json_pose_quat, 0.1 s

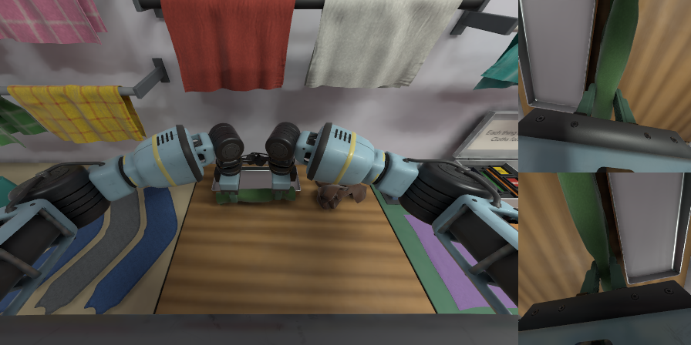R 522 -61 843, -1 -1 -100, 100 -3 0, 18. L 520 79 841, -1 1 -100, -100 1 1, 31. Base. Head 0 48. Camera 192 0 1310, 67 0 -74, 0 -100 0
{"right": {"position": [0.522, -0.061, 0.843], "rotation": [0.003, 0.718, 0.696, -0.007], "gripper": 0.018}, "left": {"position": [0.520, 0.079, 0.841], "rotation": [0.001, 0.702, -0.712, -0.005], "gripper": 0.031}, "base": [0.000, 0.000, 0.000], "head": [-0.002, 0.839]}

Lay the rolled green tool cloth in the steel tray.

{"right": {"position": [0.545, -0.061, 0.839], "rotation": [0.005, 0.718, 0.696, -0.005], "gripper": 0.016}, "left": {"position": [0.543, 0.080, 0.837], "rotation": [0.000, 0.702, -0.712, -0.004], "gripper": 0.030}}
